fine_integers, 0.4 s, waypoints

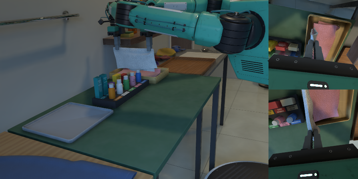R 586 181 935, 0 0 -100, 40 -92 0, 5. L 770 258 933, 0 1 -100, 40 -92 -1, 4. Base. Camera -415 1023 1173, 76 -55 -33, -60 -80 -6
58625,18107,93548,-30737,-6447,9,498,77049,25793,93327,-30690,-6444,30,441,0,0,0

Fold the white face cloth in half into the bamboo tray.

59208,18370,93460,-30705,-6581,-105,496,77662,26100,93220,-30665,-6636,-150,412,0,-4,-2
